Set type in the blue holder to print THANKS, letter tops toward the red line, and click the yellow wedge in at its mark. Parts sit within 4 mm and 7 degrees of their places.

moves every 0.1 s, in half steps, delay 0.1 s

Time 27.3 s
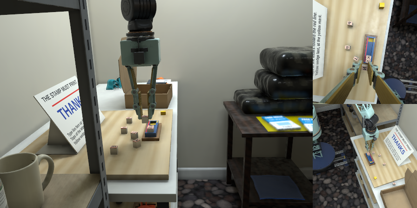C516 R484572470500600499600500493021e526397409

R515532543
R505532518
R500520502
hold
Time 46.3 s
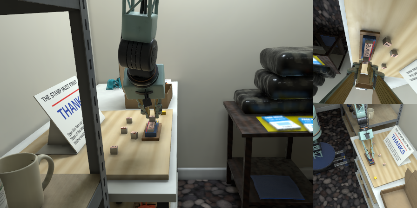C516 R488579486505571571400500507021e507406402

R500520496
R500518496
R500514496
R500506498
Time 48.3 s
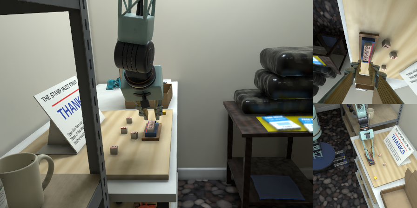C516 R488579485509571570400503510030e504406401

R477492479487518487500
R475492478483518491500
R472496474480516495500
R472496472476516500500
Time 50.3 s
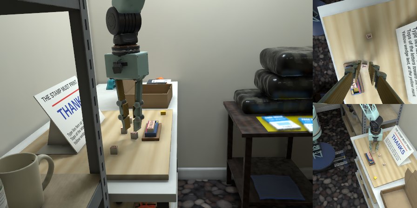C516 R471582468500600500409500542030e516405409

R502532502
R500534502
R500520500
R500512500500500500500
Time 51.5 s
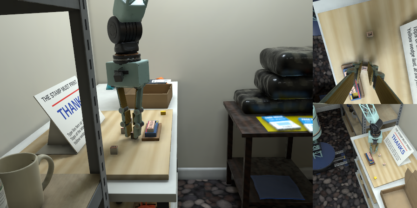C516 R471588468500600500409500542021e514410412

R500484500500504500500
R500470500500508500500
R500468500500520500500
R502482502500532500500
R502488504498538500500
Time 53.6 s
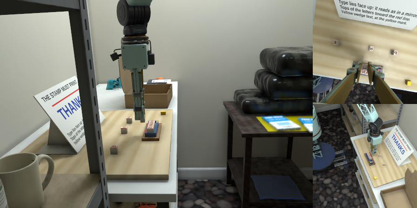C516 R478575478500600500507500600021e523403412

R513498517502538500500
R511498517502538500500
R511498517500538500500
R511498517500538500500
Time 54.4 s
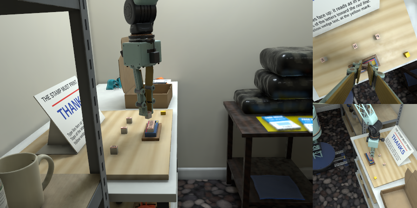C516 R484575485500600500560500580021e526405416

R509500515500538500500
R511500513502538500500
R511502513502538500500
R509502511500538500500
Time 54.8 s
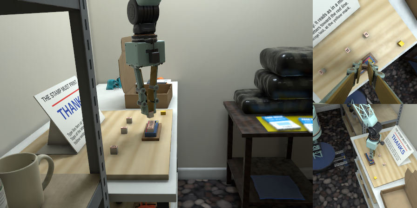C516 R486575489500600500580500560021e528406418

R507502512500538500500
R507504512500538500500
R507504510500538500500
R506506508500538500500
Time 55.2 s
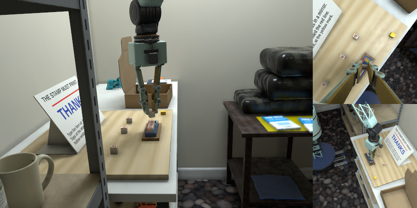C516 R487575491500600500594500535021e529407419

R504506506500538500500
R502504504502538500500
R502506502500536500500
R500512500500526500500
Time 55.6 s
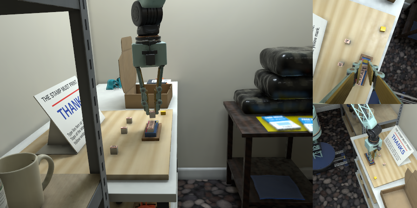C516 R488576493500600500600500507021e529408420

R500518502500514500500
R500514500500506500500
R500504500
hold
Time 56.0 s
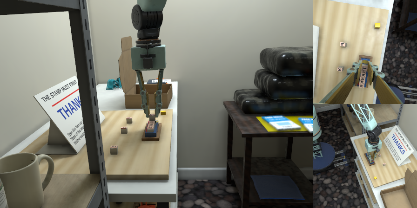C516 R488579493500600500600500494021e529410421

hold
R500508500
R500514498
R500520498
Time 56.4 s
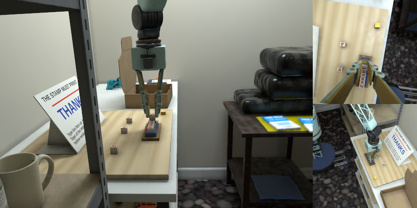C516 R488580493500600500600500494021e529410422

R502520498
R500518498
R500514496
R500508496
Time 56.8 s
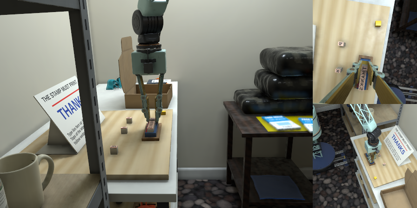C516 R489584492500600500600500494021e528412423

hold
hold
R500502500500500500510
R500502500500500500509
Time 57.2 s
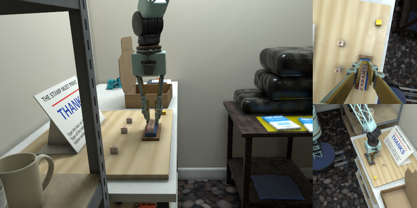C516 R488585492500600500600500494021e528412423

hold
hold
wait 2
R500480500502500500500
R502462502506500500500
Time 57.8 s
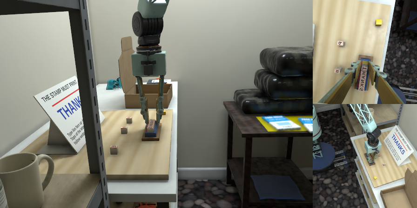C516 R488585492500600500600500494030e528413423

R507452518520498501500
R512458539532494500500
R518466563536494498500
R523476581536494498500
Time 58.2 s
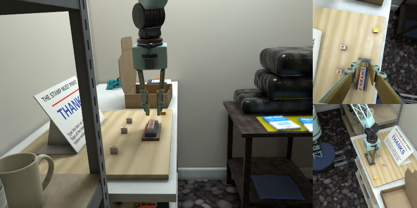C516 R490577496499599513600501496030e530404418

R523490583532494498500
R521496573528494500500
R514500561526496498500
R513504555522498499500
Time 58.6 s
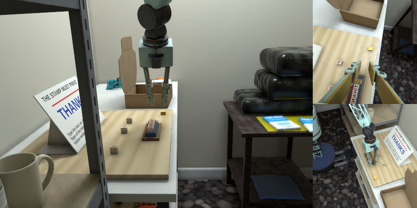C516 R494573511498594534600502501030e532403418

R511506545520498499500
R512506537516498499500
R510508531514498499500
R508506530514498499500
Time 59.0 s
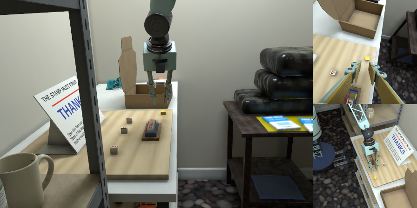C516 R497575521498589545600501503030e533405420

R506508526514498499500
R503508522512498499500
R505510518512498499500
R505512516512498499500
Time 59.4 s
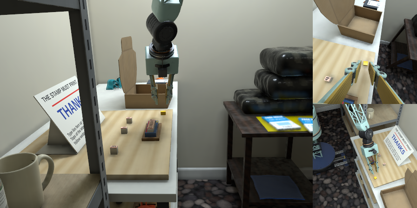C516 R498576526497585552600501505030e532408422

R505514512514498499500
R503516510516498499500
R498522506514498501500
R496528502
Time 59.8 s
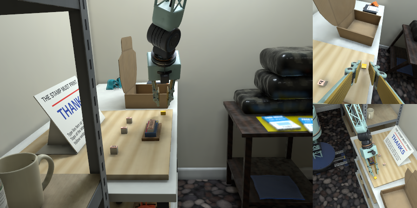C516 R499579528497580560600500506030e531411424

R498522502
R500508502502500500500
hold
R500500500
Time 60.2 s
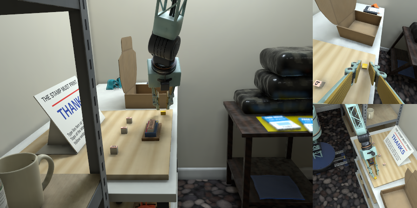C516 R499584529496578563600500507030e530415425

hold
R500512500
R502528504
R502534504
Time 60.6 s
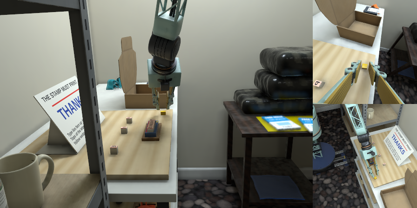C516 R499584529496578563600500507030e529415426

R500526502
R498512500
R500506500
hold
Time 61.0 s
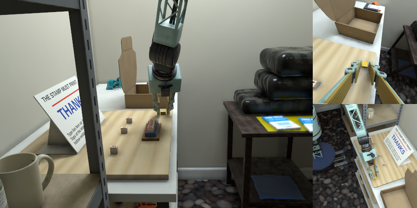C516 R499590529496578563600500506030e528419428

hold
hold
R500502500500500500470
hold
hold
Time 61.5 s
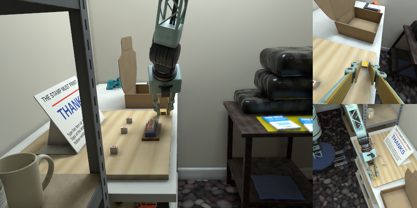C516 R499590529496578563600500507030e528420428

hold
hold
hold
R500486500500498498500
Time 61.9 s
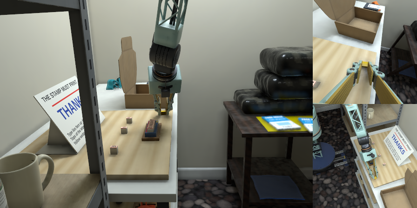C516 R499590529496578563600500507021e528420428

R500474500500494494500
R500476498497486484500
R498490500497478476500
R498498500496474472500
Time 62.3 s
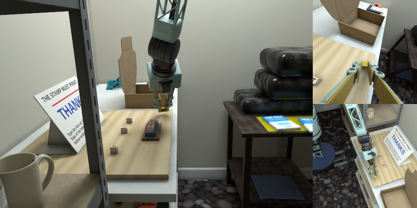C516 R499586529497579562599493514021e529417427

R498498498498474472500
R498498496498474472500
R498498496496474472500
R498498496496474472500
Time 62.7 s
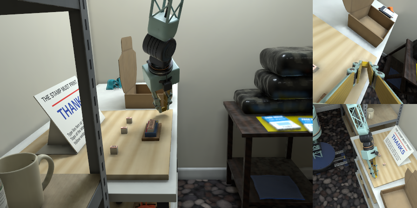C516 R498586529501580560591473533021e527417426

R498498494496472472500
R498500494498472472500
R500498494498472472500
R498498494496474472500
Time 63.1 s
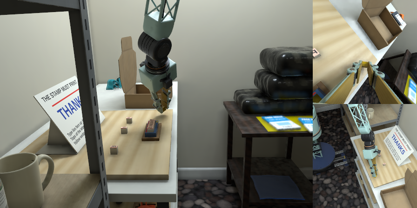C516 R498585528505580559575458551021e525417425

R498500494496474472500
R498500492496474472500
R498500492498474472500
R498498492498472472500
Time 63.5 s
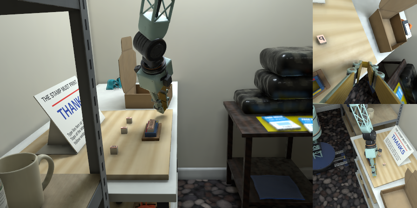C516 R498585526510580559553446565021e523417423

R498500492496472472500
R500500492496474472500
R500500492496474472500
R497502490498474472500
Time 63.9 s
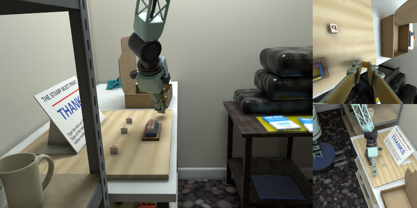C516 R497585525514579559527439575021e520418422

R497500490498474472500
R497500490498474472500
R498500492496472470500
R498502492496472472500
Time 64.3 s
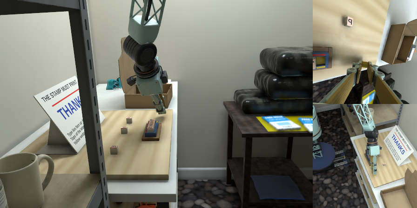C516 R497585523518577561499438578021e516419421

R498502492496474472500
R499502490498474472500
R497502490498474472500
R498504492498474472500
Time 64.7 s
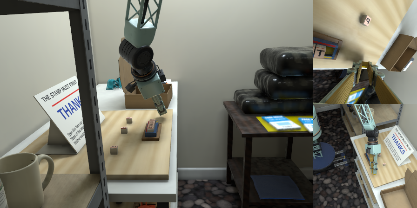C516 R497586521521574563471443577021e514420419

R500504492496474472500
R500504492496472472500
R500502492496472472500
R500502492498474472500
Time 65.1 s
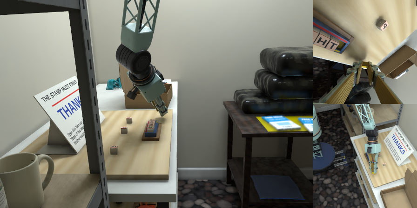C516 R496586519523572566445454569021e511422418

R500502492498474472500
R498502494498474472500
R500504494496474472500
R500504494496474472500
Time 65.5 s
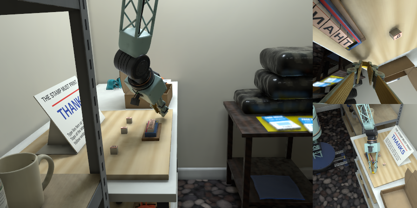C516 R496587518524568570424468557021e508423418

R502504496496472472500
R500504498498472474500
R500504498498474474500
R500506496498474474500
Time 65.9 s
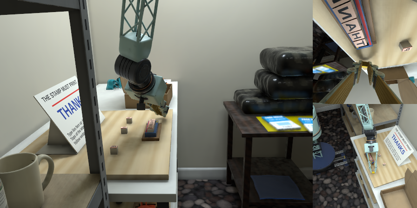C516 R496588517522565573410486540021e507425418

R500508496497476476500
R500512498497486486500
R500514500500496494500
R500510502
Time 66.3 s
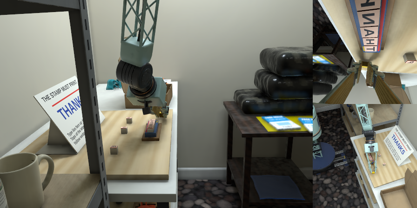C516 R496589516521563575404500528021e506426418

hold
hold
R500500500
R500500500500498500510
R500500500500498500509
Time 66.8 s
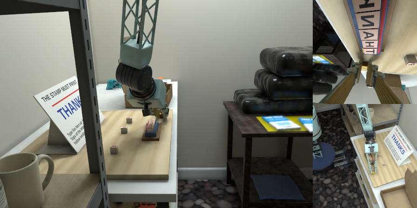C516 R496590517522563575404500528021e505428418

hold
hold
hold
hold
R502494508494500502500
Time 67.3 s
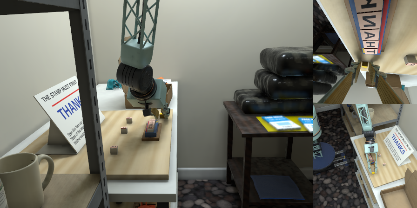C516 R496590516521563575404500527030e505428419

R505490516490500503500
R507488520488502503500
R505490518488500505500
R505492514490500505500
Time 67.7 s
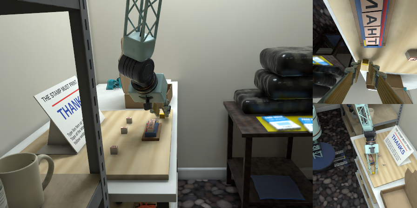C516 R497589520521568571404501528030e509425419

R503492510494500502500
R500496506
hold
hold
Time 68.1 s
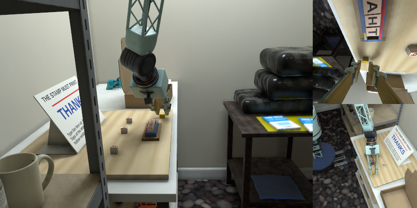C516 R497587521520570568404500528030e512423420

R500500498500498500470
hold
R500500500
hold
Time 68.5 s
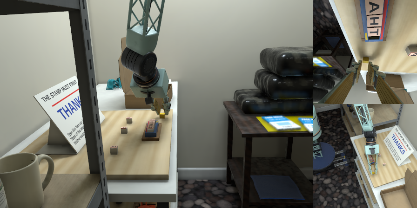C516 R498587521519570568404500527021e512422420

hold
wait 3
R500482500
R498462494500498500500
R492444470498492500500
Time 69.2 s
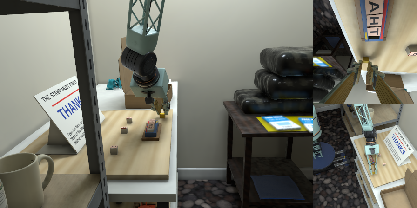C516 R498586521519570569404500527021e513422420

R482442443498486500500
R473454420500484500500
R468472406500486500500
R468494410500486498500
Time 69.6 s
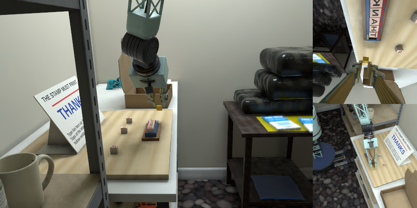C516 R494575511512570570402499518021e514409411

R473508420498486498500
R483522449498488498500
R493528476498492500500
R498522494
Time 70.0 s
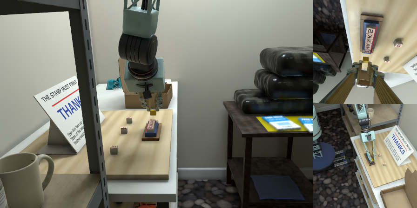C516 R489575495506570571400500508021e510405404

hold
hold
hold
R500508498
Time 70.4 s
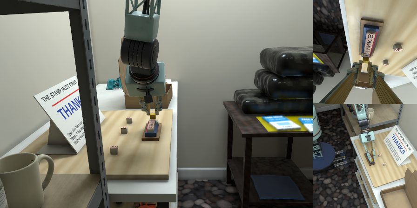C516 R489578494504570571400500506021e509407405

R498514496
R498522498
R500522500
R500518500
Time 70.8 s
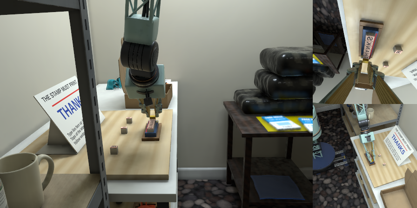C516 R488581493505571571400500507021e508409406

R500510500
hold
hold
R500502500500502500510
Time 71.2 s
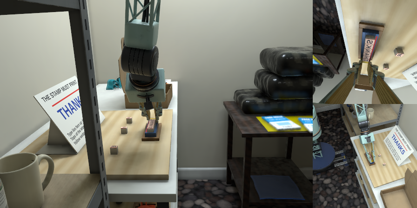C516 R488583493504570571400500506021e507411407

R500502500500502500509
hold
hold
R500492500
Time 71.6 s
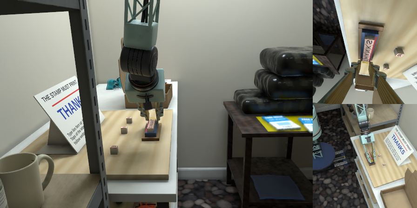C516 R488583493505570571400500507030e507411407

R500478498
R500476496
R500490496
R500506498
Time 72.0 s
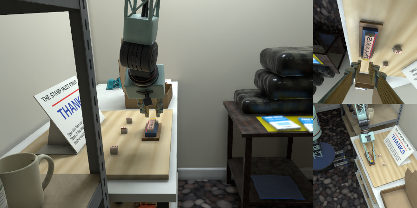C516 R488579493505570571400500507030e508408405

R500506500500500500470
hold
hold
hold
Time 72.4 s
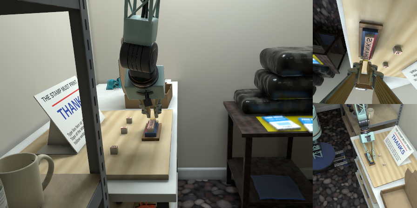C516 R488580493505570571400500507010e508408406

hold
hold
hold
R500506500
R500514500
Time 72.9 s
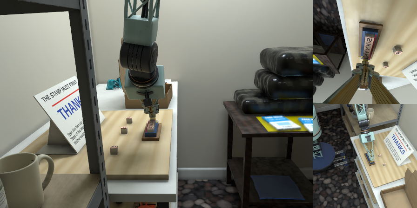C516 R488580493505570571400500507000e508408406

R500516500
R500514500
R500518500
R500522500
